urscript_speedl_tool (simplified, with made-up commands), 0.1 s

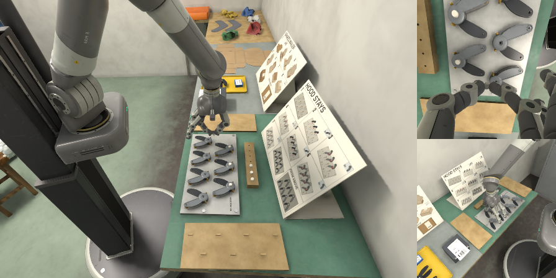R -14 589 678, -1 100 0, -100 -1 5, 6, tips 0 -15 176, 30 100 173, 0 14 178, -30 100 173. Base. Camera 1485, -4 68 73, 100 6 0

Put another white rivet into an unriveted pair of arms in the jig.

speedl(in_tool([-0.050, 0.073, 0.067, 0.00, 0.00, 0.00]), a=5)
rq_move(255)
set_thumb([0.000, 0.000, 0.000])
set_index([0.000, 0.000, 0.000])
set_middle([0.000, 0.000, 0.000])
set_ring([0.000, 0.000, 0.000])
set_base([0.000, 0.000, 0.00])
